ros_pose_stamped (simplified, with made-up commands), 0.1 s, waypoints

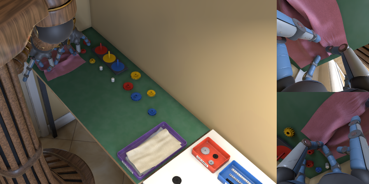R 596 205 805, 0 0 -100, 20 98 0, 0, tips 0 -10 175, 123 0 175, 0 7 172, -116 0 177. L 422 264 799, 0 0 -100, -6 -100 -1, 32, tips 0 26 179, 146 0 157, 0 -26 179, -146 0 157. Base. Camera -560 -953 2297, 56 34 -75, 55 -84 3
right_pose: {position: {x: 0.5956, y: 0.2053, z: 0.8054}, orientation: {x: -0.101, y: -0.995, z: 0.001, w: 0.002}}
right_gripper: {position: 0.0000}
right_thumb: {thumb_x: 0.0000, thumb_y: -0.0102, thumb_z: 0.1750}
right_index: {index_x: 0.1229, index_y: 0.0003, index_z: 0.1748}
right_middle: {middle_x: -0.0003, middle_y: 0.0070, middle_z: 0.1723}
right_ring: {ring_x: -0.1158, ring_y: 0.0000, ring_z: 0.1771}
left_pose: {position: {x: 0.4220, y: 0.2641, z: 0.7987}, orientation: {x: -1.000, y: 0.029, z: -0.002, w: 0.003}}
left_gripper: {position: 0.0324}
left_thumb: {thumb_x: 0.0000, thumb_y: 0.0260, thumb_z: 0.1788}
left_index: {index_x: 0.1459, index_y: -0.0001, index_z: 0.1575}
left_middle: {middle_x: -0.0002, middle_y: -0.0260, middle_z: 0.1790}
left_ring: {ring_x: -0.1457, ring_y: 0.0000, ring_z: 0.1573}
base: {forward: 0.0000, left: 0.0000, turn_left: 0.000}

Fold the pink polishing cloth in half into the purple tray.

right_pose: {position: {x: 0.5955, y: 0.2048, z: 0.8106}, orientation: {x: -0.101, y: -0.995, z: 0.000, w: 0.000}}
right_thumb: {thumb_x: 0.0000, thumb_y: -0.0070, thumb_z: 0.1725}
right_index: {index_x: 0.1289, index_y: 0.0002, index_z: 0.1705}
right_middle: {middle_x: 0.0002, middle_y: 0.0019, middle_z: 0.1695}
right_ring: {ring_x: -0.1154, ring_y: 0.0000, ring_z: 0.1773}
left_pose: {position: {x: 0.4209, y: 0.2575, z: 0.7939}, orientation: {x: -0.999, y: 0.036, z: -0.001, w: -0.001}}
left_gripper: {position: 0.0548}
left_thumb: {thumb_x: 0.0000, thumb_y: 0.0373, thumb_z: 0.1820}
left_index: {index_x: 0.1464, index_y: -0.0001, index_z: 0.1574}
left_middle: {middle_x: 0.0008, middle_y: -0.0366, middle_z: 0.1810}
left_ring: {ring_x: -0.1458, ring_y: 0.0000, ring_z: 0.1572}
base: {forward: 0.0000, left: -0.0002, turn_left: -0.001}
